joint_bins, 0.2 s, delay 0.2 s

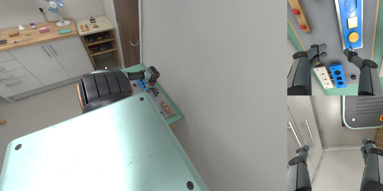R joints -6 2 32 0 -24 -88, 184 -265 628, 3 -4 -100, 2 100 -4, 126, tips 0 -75 146, 12 74 147, -12 74 147. L joints -13 53 89 53 -77 -16, 359 521 958, 0 0 -100, -96 27 0, 40, tips 0 29 145, 12 -28 147, -12 -28 146. Torso joints 930. Base. Head 65 54. Camera 82 68 1682, 25 53 -81, 90 -43 0

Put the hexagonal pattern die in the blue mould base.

131 128 124 129 129 127 255 128 128 128 128 128 128 128 128 128 131 125 126 125 125 127 83 128 128 128 128 128 128 128 128 128 128 150 123 137 128 128
